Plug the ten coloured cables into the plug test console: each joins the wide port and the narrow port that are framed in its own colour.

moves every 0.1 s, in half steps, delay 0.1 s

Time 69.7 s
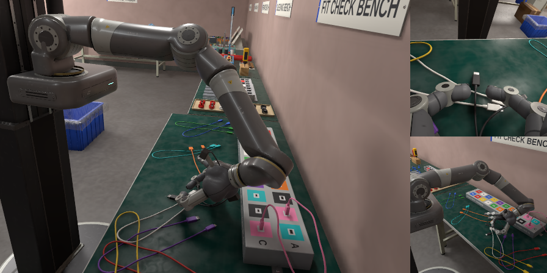C523 R494621435428556541539484591022t500476658i530625657m500521660r470625657e492525468

hold
R498502500
R488506505500502500500
R478510509498504500500
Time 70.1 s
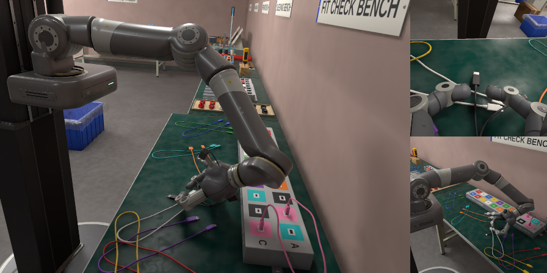C523 R494621435428556541539484591022t500476658i530625657m500521660r470625657e492525468

R477514511498506500500
R478516509500506500500
R484520507500506500500
R492520504
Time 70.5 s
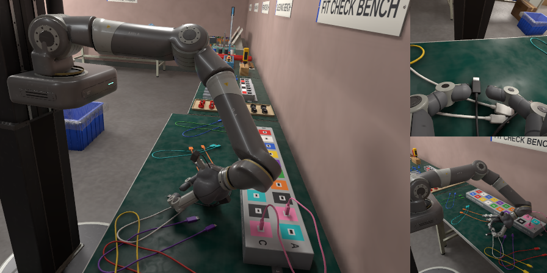C523 R489625437430556544543484589022t500476658i530625657m500521660r470625657e492526471

R496516502
R500510500
R500506500
hold
